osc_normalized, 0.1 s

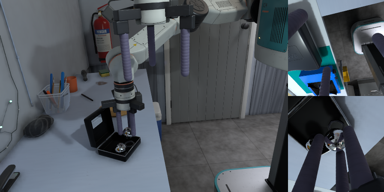R 699 163 64, 2 1 -100, -28 -96 -2, 38. L 609 368 339, 0 0 -100, 0 -100 0, 116. Camera 644 812 465, -1 -92 -39, -100 4 -7

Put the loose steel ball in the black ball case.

[-0.001, 0.004, -0.047, 0.000, 0.000, 0.000, 0.52, 0.000, 0.000, 0.000, 0.000, 0.000, 0.000, -1.00]
